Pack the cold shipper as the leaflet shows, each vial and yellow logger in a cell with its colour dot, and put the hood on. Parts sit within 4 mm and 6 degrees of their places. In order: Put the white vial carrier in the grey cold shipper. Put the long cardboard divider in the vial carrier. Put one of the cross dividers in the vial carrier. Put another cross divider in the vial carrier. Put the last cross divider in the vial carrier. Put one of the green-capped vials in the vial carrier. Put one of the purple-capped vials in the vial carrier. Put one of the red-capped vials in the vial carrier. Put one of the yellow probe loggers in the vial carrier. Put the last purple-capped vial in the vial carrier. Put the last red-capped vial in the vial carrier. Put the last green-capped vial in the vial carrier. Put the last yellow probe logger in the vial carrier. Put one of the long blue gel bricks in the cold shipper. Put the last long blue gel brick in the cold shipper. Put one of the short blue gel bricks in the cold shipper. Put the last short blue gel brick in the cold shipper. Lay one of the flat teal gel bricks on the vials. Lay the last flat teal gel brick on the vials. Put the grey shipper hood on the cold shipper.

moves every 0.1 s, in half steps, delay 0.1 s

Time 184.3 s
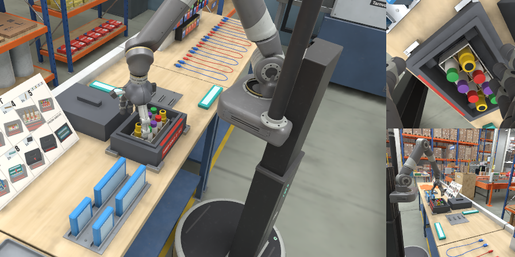C538 R467698508499600502453498588129t500422676i530577679m500574678r470574678e530556531

R503506416500470502500t500506500i500489500m500489500r500489500
R504510411500470500500t500507500i500489500m500488500r500488500
R505512409502470500500t500508499i500489500m500488500r500488500
R503512408502468502500t500509499i500489500m500488500r500488500
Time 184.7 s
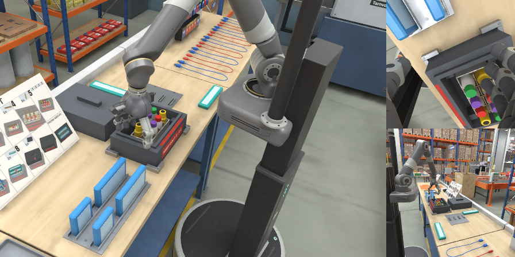C538 R468699489498600502434497575108t500429677i530562678m500560678r470561678e527559525

R505512409500468502500t500509499i500489500m500488500r500488500
R504512413500468500500t500509500i500489500m500488500r500488500
R502512418500470500500t500510500i500488500m500488500r500488500
R503514425500474502500t500511500i500488500m500488500r500488500
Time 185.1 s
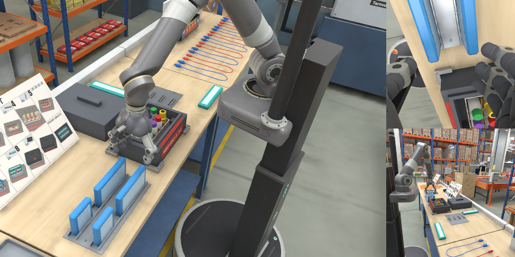C538 R469702469497600502418496557084t500438676i530550678m500546678r470547678e522564516

R503516435500478502500t500511500i500488500m500488500r500488500
R502516447500482502500t500512500i500488500m500495500r500495500
R502518466500486502500t500512500i500494500m500495500r500495500
R501516480500492500500t500512500i500495500r500497500
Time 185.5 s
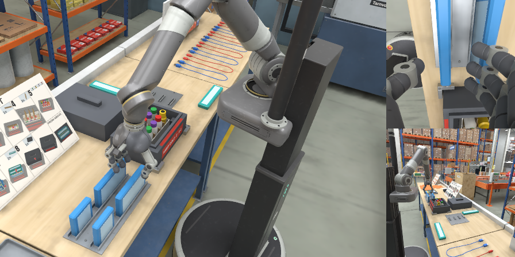C538 R469706454496600502409495542060t500450676i530536678m500533678r470534678e518569508

R500510490t500512500
Rt500501500
Rt500503499i500496499m500497499r500497499
Rt500505500i500499500m500499500r500499500
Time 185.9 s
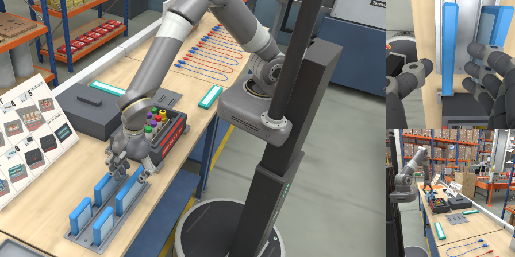C538 R469708451496600502408495538046t500461676i530531678m500531678r470531678e517571506

Rt500505499i500498499m500498499r500498499
R502510502t500505500i500495500m500496500r500496500
R502522502t500505500
R500530502m500496500r500496500e484516500
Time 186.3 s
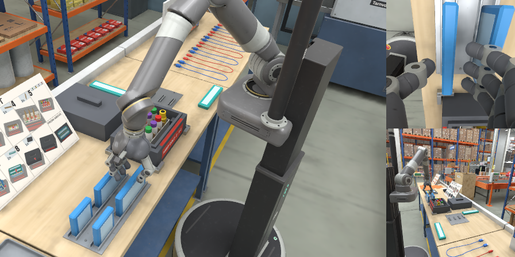C538 R469710452496600502408495538038t500466675i530527678m500528678r470528678e516572505

R500532500498498500500t500504500i500495500m500496500r500496500
R500526500t500504500i500495500m500496500r500496500
R502520502t500504500m500496500r500496500
R502510500t500504500i500495500m500496500r500496500
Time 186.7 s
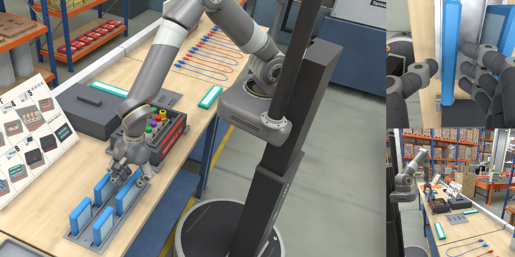C538 R469716452496600501407496538029t500471676i530522678m500523678r470523678e513575505

Rt500504500i500495500m500496500r500496500
Rt500504500i500495500m500496500r500496500
Rt500504500i500495500m500496500r500496500
Rt500499500i500501500m500496500r500496500
